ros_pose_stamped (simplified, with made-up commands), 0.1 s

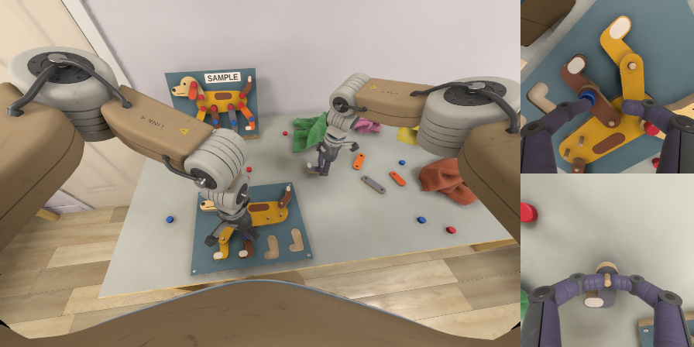R 504 -228 30, 0 0 -100, -99 11 0, 3, tips 0 -10 129, 0 9 130. L 264 60 51, 0 -1 -100, 52 85 -1, 34, tips 0 24 130, 0 -27 138. Base. Head 0 53. Camera 99 0 553, 59 0 -81, 0 -100 0
right_pose: {position: {x: 0.5038, y: -0.2278, z: 0.0298}, orientation: {x: 0.667, y: -0.745, z: 0.002, w: 0.000}}
right_gripper: {position: 0.0029}
right_thumb: {thumb_x: 0.0000, thumb_y: -0.0101, thumb_z: 0.1293}
right_index: {index_x: 0.0000, index_y: 0.0094, index_z: 0.1298}
left_pose: {position: {x: 0.2637, y: 0.0602, z: 0.0512}, orientation: {x: 0.271, y: 0.963, z: -0.004, w: 0.000}}
left_gripper: {position: 0.0340}
left_thumb: {thumb_x: 0.0000, thumb_y: 0.0238, thumb_z: 0.1304}
left_index: {index_x: 0.0000, index_y: -0.0268, index_z: 0.1376}
base: {forward: 0.0000, left: 0.0000, turn_left: 0.000}
head: {pan: 0.002, tilt: 0.931}

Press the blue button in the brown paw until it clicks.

right_pose: {position: {x: 0.4627, y: -0.1976, z: 0.0530}, orientation: {x: 0.766, y: -0.643, z: 0.000, w: 0.000}}
right_gripper: {position: 0.0000}
right_thumb: {thumb_x: 0.0000, thumb_y: 0.0026, thumb_z: 0.1211}
right_index: {index_x: 0.0000, index_y: -0.0096, index_z: 0.1173}
left_pose: {position: {x: 0.2703, y: 0.0660, z: 0.0552}, orientation: {x: 0.268, y: 0.963, z: 0.002, w: 0.002}}
left_gripper: {position: 0.0354}
left_index: {index_x: 0.0000, index_y: -0.0273, index_z: 0.1374}
base: {forward: -0.0001, left: -0.0001, turn_left: 0.000}
head: {pan: 0.004, tilt: 0.931}
